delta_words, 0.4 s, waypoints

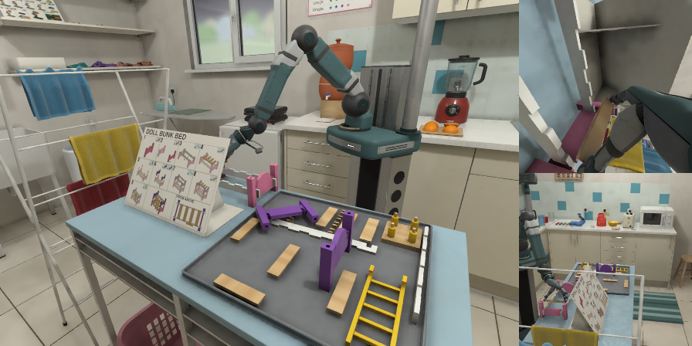R -202 361 1041, -61 70 38, -59 -8 -80, 96, tips 15 -20 119, 21 113 121, 4 124 119. Base. Camera 462, -2 37 93, 100 4 0

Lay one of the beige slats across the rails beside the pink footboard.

R down 16 tipaway 0t500507503i500492503m500500500 B500500499
